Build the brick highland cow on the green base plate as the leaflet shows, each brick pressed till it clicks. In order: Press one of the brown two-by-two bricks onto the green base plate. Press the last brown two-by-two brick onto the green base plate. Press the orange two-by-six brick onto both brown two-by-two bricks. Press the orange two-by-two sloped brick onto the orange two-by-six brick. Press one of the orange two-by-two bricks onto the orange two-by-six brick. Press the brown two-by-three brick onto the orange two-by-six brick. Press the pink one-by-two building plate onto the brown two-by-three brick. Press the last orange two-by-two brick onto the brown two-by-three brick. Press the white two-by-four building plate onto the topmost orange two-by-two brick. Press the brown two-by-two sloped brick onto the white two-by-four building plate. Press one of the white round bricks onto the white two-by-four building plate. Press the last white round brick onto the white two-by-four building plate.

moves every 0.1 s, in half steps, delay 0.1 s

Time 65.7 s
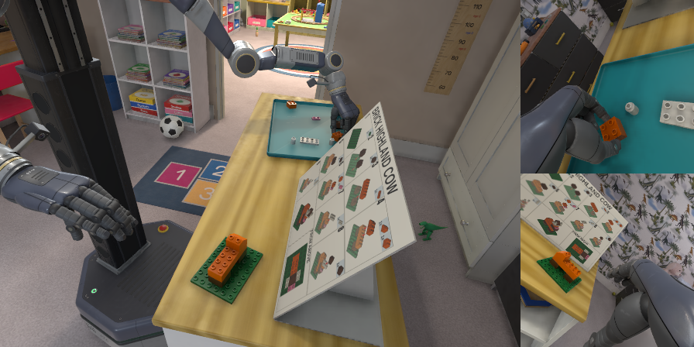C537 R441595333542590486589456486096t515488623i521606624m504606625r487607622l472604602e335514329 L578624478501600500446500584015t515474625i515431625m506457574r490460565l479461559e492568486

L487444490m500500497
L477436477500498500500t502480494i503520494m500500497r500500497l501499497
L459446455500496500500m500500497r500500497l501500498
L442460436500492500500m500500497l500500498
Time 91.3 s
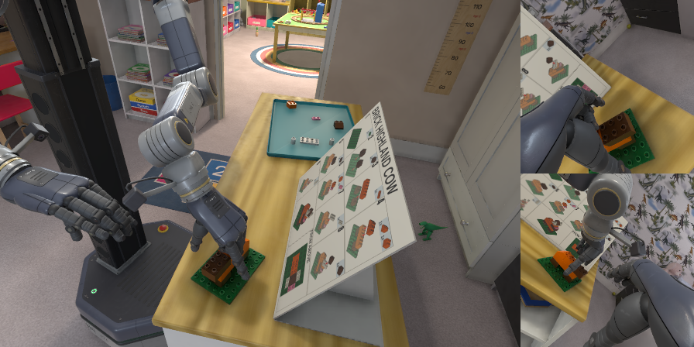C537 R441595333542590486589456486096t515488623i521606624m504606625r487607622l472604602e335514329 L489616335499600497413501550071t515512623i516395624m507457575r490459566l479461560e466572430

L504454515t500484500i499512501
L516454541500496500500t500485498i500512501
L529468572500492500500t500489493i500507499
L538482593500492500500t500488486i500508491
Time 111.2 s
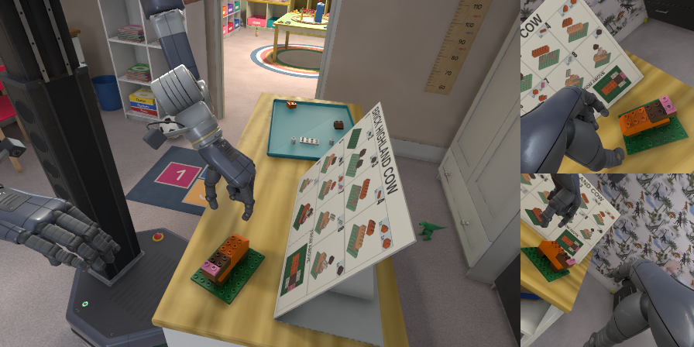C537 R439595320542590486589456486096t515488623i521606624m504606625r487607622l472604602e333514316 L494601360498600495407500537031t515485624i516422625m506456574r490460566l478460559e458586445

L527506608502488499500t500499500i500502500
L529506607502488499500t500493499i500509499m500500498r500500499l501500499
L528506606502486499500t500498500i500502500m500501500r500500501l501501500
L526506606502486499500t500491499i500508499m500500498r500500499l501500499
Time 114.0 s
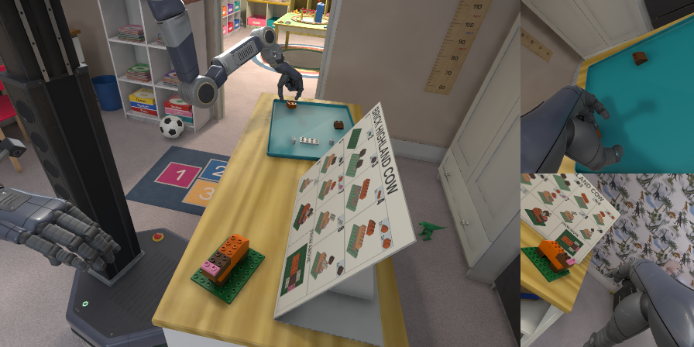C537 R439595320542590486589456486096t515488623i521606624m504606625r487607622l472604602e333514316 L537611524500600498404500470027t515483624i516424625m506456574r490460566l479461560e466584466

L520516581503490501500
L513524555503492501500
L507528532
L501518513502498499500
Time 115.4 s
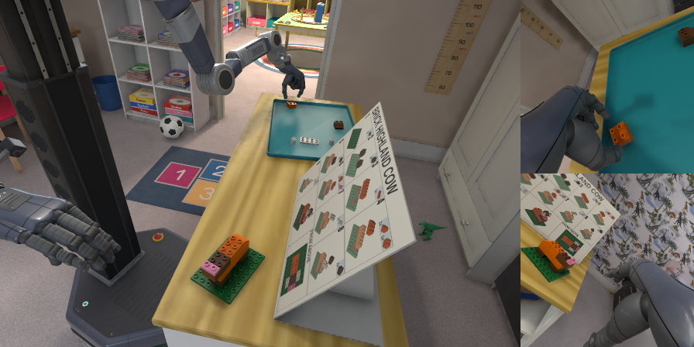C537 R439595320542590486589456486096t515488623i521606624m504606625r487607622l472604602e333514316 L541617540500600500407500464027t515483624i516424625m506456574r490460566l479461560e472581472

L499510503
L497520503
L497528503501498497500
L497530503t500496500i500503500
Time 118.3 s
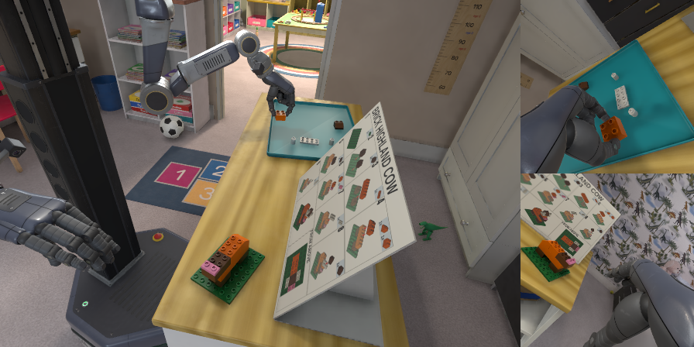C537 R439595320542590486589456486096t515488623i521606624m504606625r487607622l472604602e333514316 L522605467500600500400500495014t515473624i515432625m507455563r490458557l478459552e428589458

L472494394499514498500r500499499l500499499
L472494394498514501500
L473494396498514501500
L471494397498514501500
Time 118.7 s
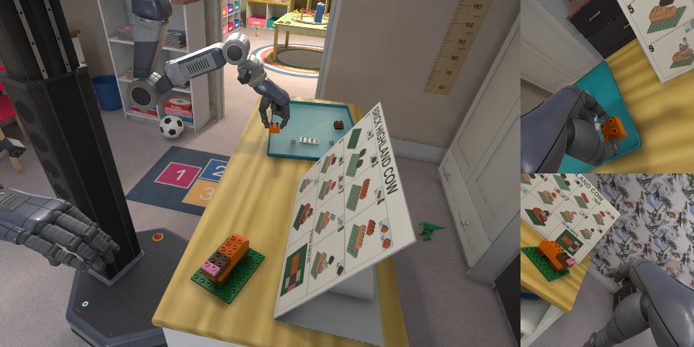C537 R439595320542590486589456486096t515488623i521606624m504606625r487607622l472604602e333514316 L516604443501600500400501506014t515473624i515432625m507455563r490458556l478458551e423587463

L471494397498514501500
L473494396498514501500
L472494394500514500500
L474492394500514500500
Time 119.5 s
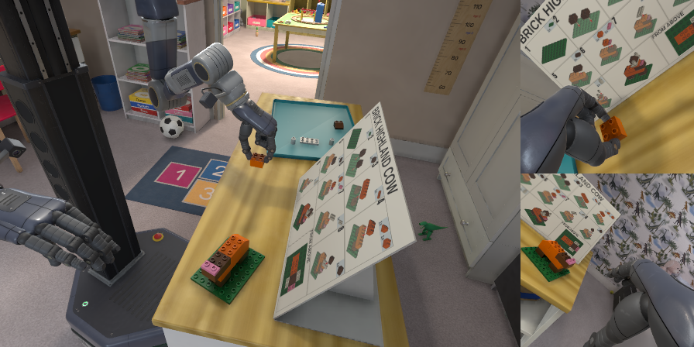C537 R439595320542590486589456486096t515488623i521606624m504606625r487607622l472604602e333514316 L504601396501600500404501527014t515473624i515432625m507455563r490458556l478458551e441589460

L471494397498514501500
L472492394498514501500e566488450
L472492394498514501500
L472492399498514501500
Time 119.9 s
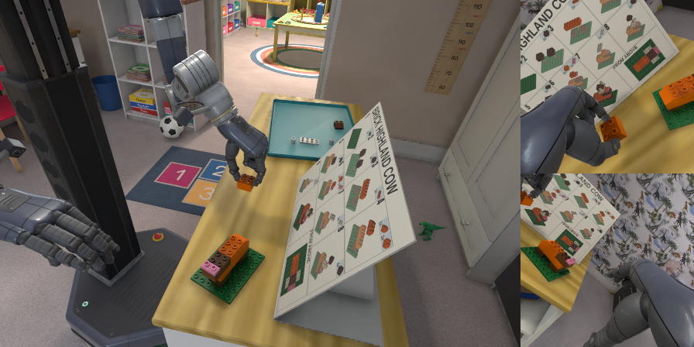C537 R439595320542590486589456486096t515488623i521606624m504606625r487607622l472604602e333514316 L498600372500600500407501537014t515473624i515432625m507455563r490458556l478458551e455587448

L471492397498516501500
L473494396498514501500
L472498399498514501500
L474508409498514501500
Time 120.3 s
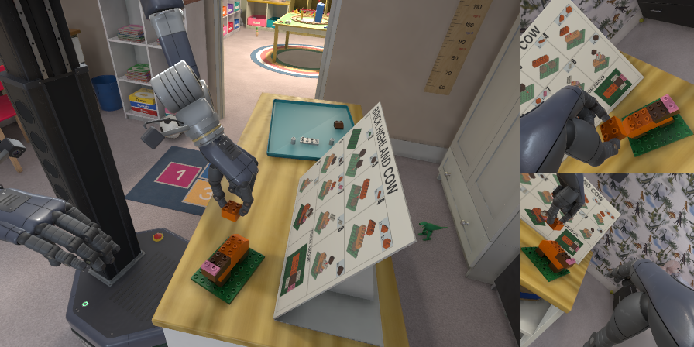C537 R439595320542590486589456486096t515488623i521606624m504606625r487607622l472604602e333514316 L492599348500600500412500547014t515473624i515432625m507455563r490458556l478458551e464580433

L480522424497510499500
L487534454497506499500
L494536481
L498524496498502501500t500482495r500499500
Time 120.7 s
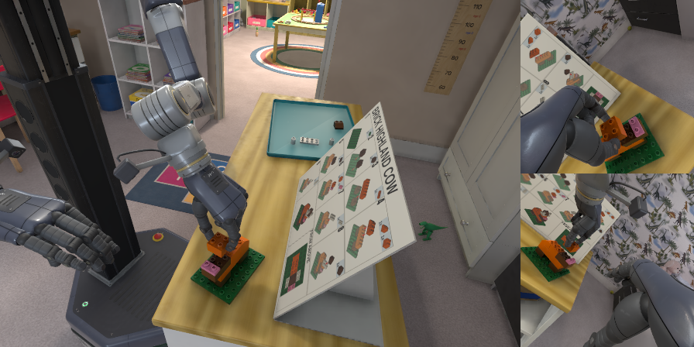C537 R439595320542590486589456486096t515488623i521606624m504606625r487607622l472604602e333514316 L489605336500600499414501552014t515473624i515432625m507455563r490458556l478458551e464577426

hold
hold
hold
hold
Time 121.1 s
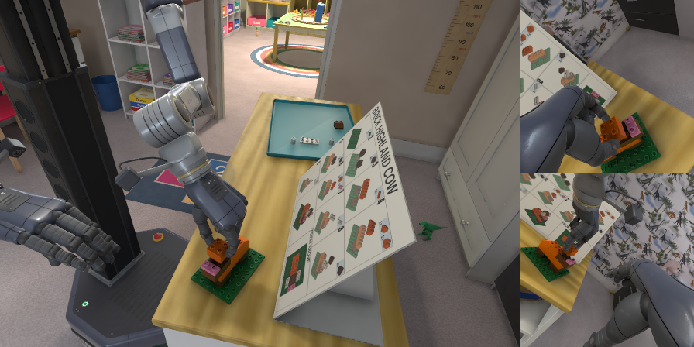C537 R439595320542590486589456486096t515488623i521606624m504606625r487607622l472604602e333514316 L489607336500600499415500552014t513473624i515432625m507455563r490457556l478458551e464577427

hold
L500498504
hold
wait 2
L499508503497496499500
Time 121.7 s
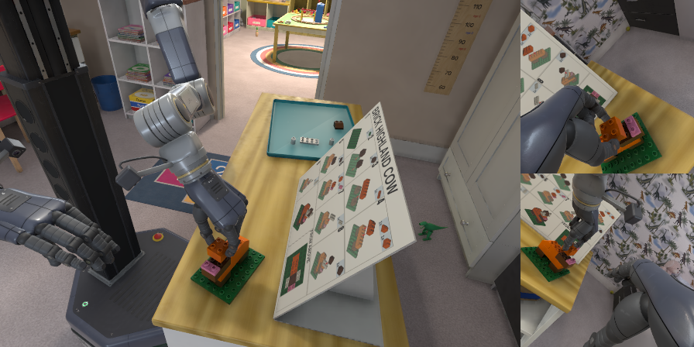C537 R439595320542590486589456486096t515488623i521606624m504606625r487607622l472604602e333514316 L489606336500600499415501552014t513473624i515432625m507455563r490457556l478458551e464578427

L498514501497494497500
L496512502
hold
L498502501
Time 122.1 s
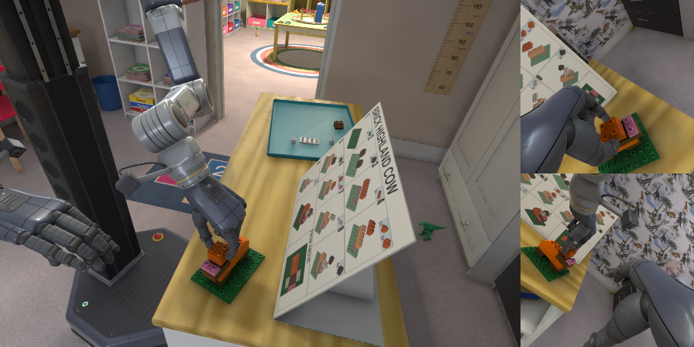C537 R439595320542590486589456486096t515488623i521606624m504606625r487607622l472604602e333514316 L489609336501600497413502550014t513473624i515432625m507455563r490457556l478458551e463578428

Lt503482495
L498500501
hold
L498500501
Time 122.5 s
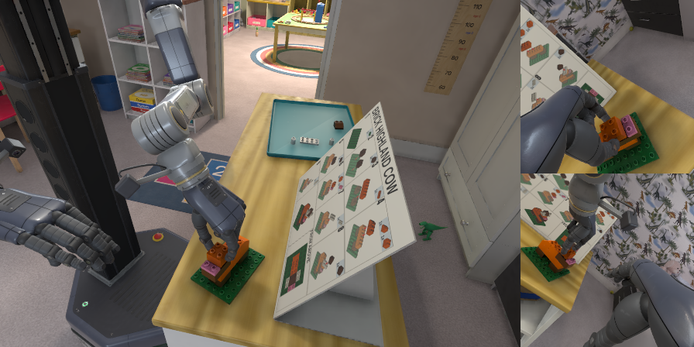C537 R439595320542590486589456486096t515488623i521606624m504606625r487607622l472604602e333514316 L488609336501600497413502550014t514473624i515432625m507455563r490457556l478458551e463578427

L499502503
L499502503
hold
hold
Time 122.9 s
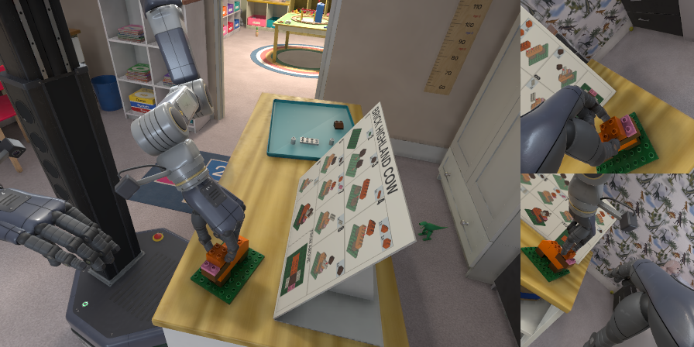C537 R439595320542590486589456486096t515488623i521606624m504606625r487607622l472604602e333514316 L488610336501600497413502550014t514473624i515432625m507455563r490457556l478458551e463578427

L499506503t503473490i505526490
L499512503t503470489i505529489
L499518503t504468488i505530488
L499522503
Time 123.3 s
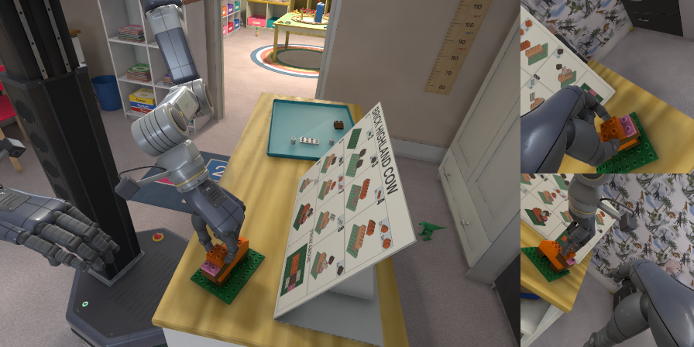C537 R439595320542590486589456486096t515488623i521606624m504606625r487607622l472604602e333514316 L488610335501600497413503550013t514472624i515432625m507455563r490457556l478458551e463578428

L500522504
L500526504
L500528504
hold
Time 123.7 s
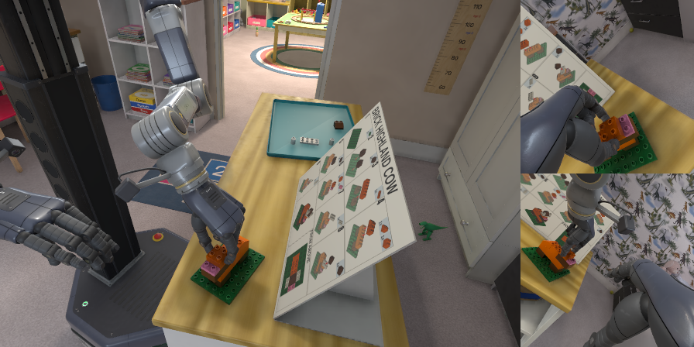C537 R439594321542590486589456486096t515488623i521606624m504606625r487607622l472604602e333514316 L488611335502600496413504550013t513472624i515432625m507455563r490457556l478458551e463578428

hold
L500518504t502483496i502516496
L500510504t501500500i500501500
L500506504t500502500i500499500
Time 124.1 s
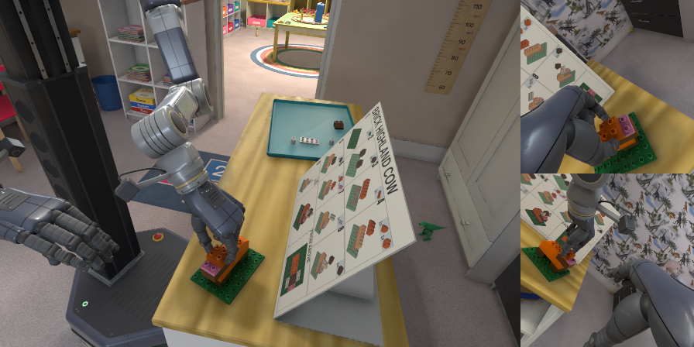C537 R439595320542590486589456486096t515488623i521606624m504606625r487607622l472604602e333514316 L488611335501600497413503550014t513473624i515432625m507455563r490457556l478458551e463578427

L500502504t500503500i500497500
Lt500503500i500497500
Lt500507500i500493500m500501503r500501502l500501501
Lt501507500m500501507r500503504l501503503
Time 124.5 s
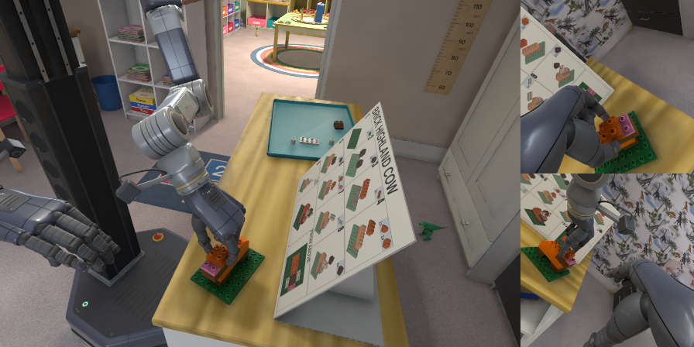C537 R439595320542590486589456486096t515488623i521606624m504606625r487607622l472604602e333514316 L489611336501600498413502550021t513477624i514428625m507455563r490457556l478458551e463578428

Li500497500m500502507r500501505l501502506
Lt501502500m500500505r500501503l500501503
L499498503t501504501i500496501r500500502l500501502
Lt501512502i500486502m500499502r500500502l500500502
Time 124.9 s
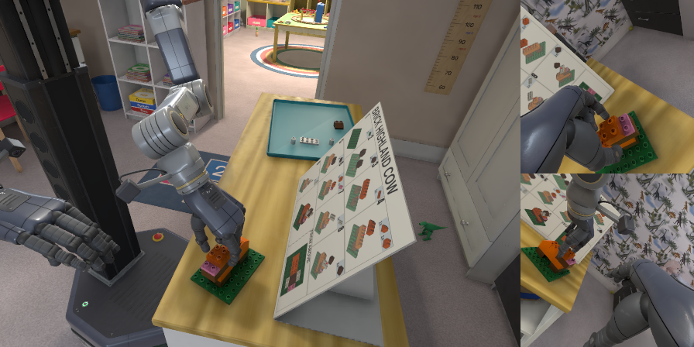C537 R439595320542590486589456486096t515488623i521606624m504606625r487607622l472604602e333514316 L488611336501600497413502550028t514483624i514424625m507456570r490459561l478460555e463578428

Lt501521501i501480501m500500503r500500502l501501502
Lt501523499i501476498m500500504r500500502
Lt501519497i501483497r500500502l501500502
Lr500500502
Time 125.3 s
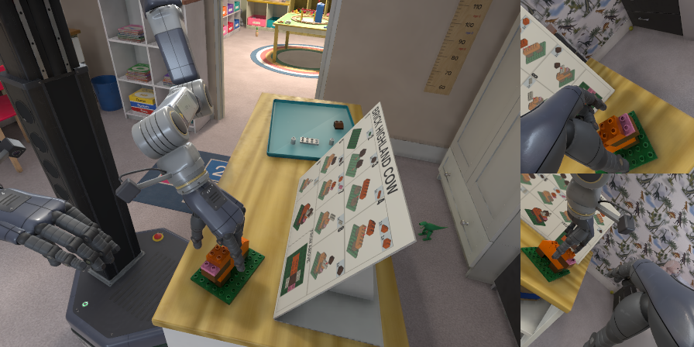C537 R439595320542590486589456486096t515488623i521606624m504606625r487607622l472604602e333514316 L488611336501600497413502550065t515507624i515397625m507456574r490459563l479461557e463578428

Lt500505499r500500502l500500502
hold
Lr500501501
L499494503t500491501i500504501r500501501
L501476506t500485501i500511502
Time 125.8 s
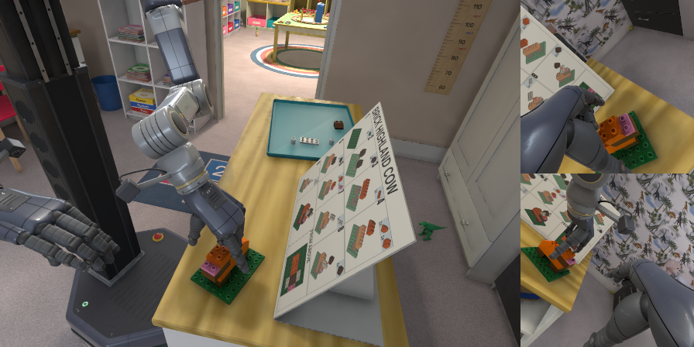C537 R439595320542590486589456486096t515488623i521606624m504606625r487607622l472604602e333514316 L488611336501600497413502550069t515510624i515396624m507456574r490460566l479461559e463578428

L506458513500502500500t500485499i500511501
L516458537500508500500t500488494i500513496
L530468565500516500500t500489487i500511491
L539486586500522500500t500489484i500513483
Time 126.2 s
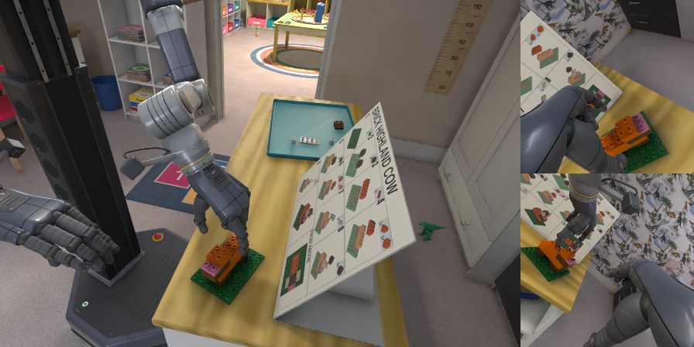C537 R439595320542590486589456486096t515488623i521606624m504606625r487607622l472604602e333514316 L492603343501600497417502555042t516491619i516413622m507456574r490460566l479461559e463581433

L543500595500524500500t500495491i501511486
L544508597500524500500t500495493i500503492
L544510597502524499500t500500499i500499500
L543510595502526499500t500495498i500503500m500500499r500500499l500500499
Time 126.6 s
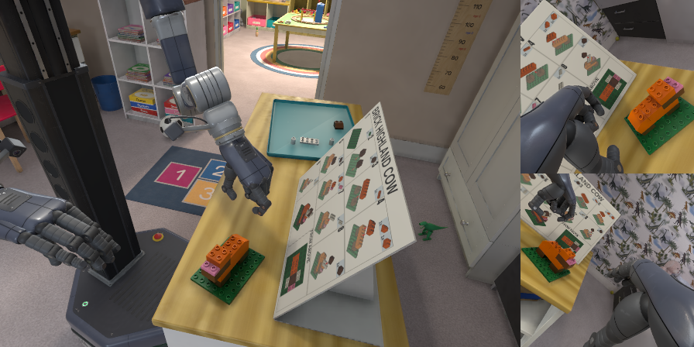C537 R439595320542590486589456486096t515488623i521606624m504606625r487607622l472604602e333514316 L502604364501600497428502570030t516484608i516421609m507456574r490460566l479461559e456587450

L544510597502526499500t500499499i500502499m499500500r499500500l501500500
L544510597502524499500t500496499i500505498m500500499r500500499
L544510597502524499500t500500499i500500499m500500501r500500501l500500501
L544510597502526499500
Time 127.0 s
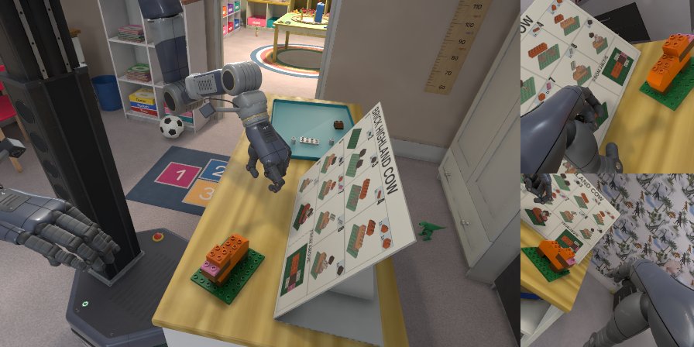C537 R439595320542590486589456486096t515488623i521606624m504606625r487607622l472604602e333514316 L512606385500600498443502582026t516481607i516425608m506456574r490460565l479461559e449589457

L544510597502526499500
L544512597502526499500t500501500
L544512597502526499500
L544510597502526499500
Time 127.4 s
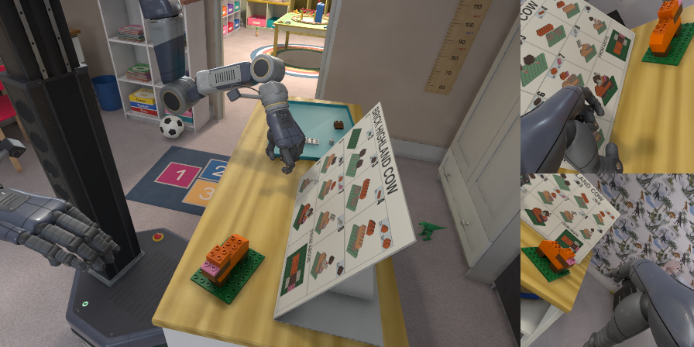C537 R439595320542590486589456486096t515488623i521606624m504606625r487607622l472604602e333514316 L522609406500600498460502592027t516483606i516424608m506456575r490460566l478461560e449589459

L544510597503524501500
L544510597503524501500e548492516
L544508597500526500500
L544510597500526500500
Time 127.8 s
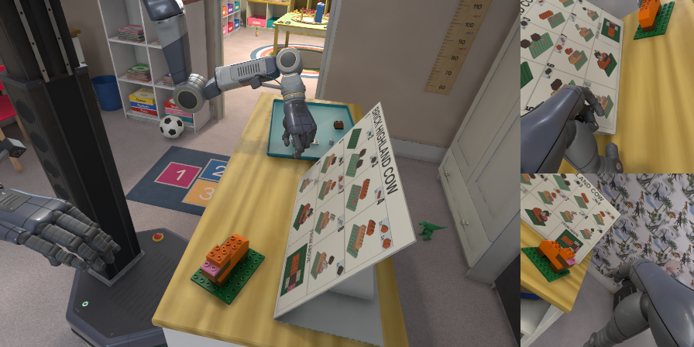C537 R439595320542590486589456486096t515488623i521606624m504606625r487607622l472604602e333514316 L531611427500600499478501598027t516483606i516424608m506456575r490460566l478461560e459587462

L544510597502524499500
L544510597502524499500
L543508595501526497500
L543510595501526497500
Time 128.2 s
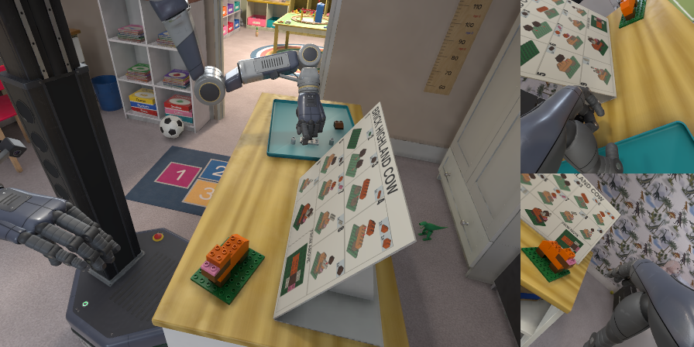C537 R439595320542590486589456486096t515488623i521606624m504606625r487607622l472604602e333514316 L541613448500600499497501600027t516483606i516424608m506456575r490460566l478461560e472581468

L542512593502524499500
L536514585502522499500
L531518572502518499500
L522524551502512499500
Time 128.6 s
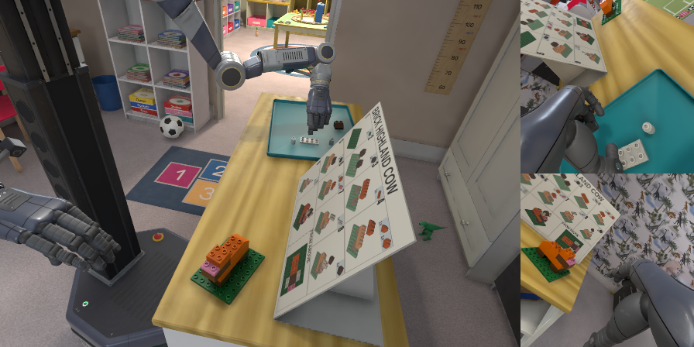C537 R439595320542590486589456486096t515488623i521606624m504606625r487607622l472604602e333514316 L550617467500600499514501599027t516483606i516424608m506456575r490460566l478461560e484572477

L513526529502508499500
L504518514
hold
hold
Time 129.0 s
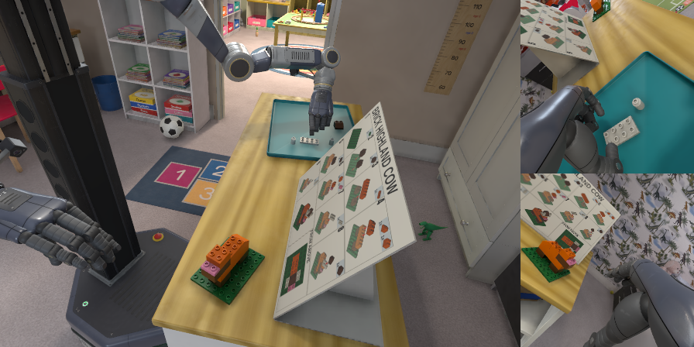C537 R439595320542590486589456486096t515488623i521606624m504606625r487607622l472604602e333514316 L552621471500600500517500598027t516483606i516424608m506456575r490460566l478461560e487568479

hold
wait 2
L497500499
L498500496
hold
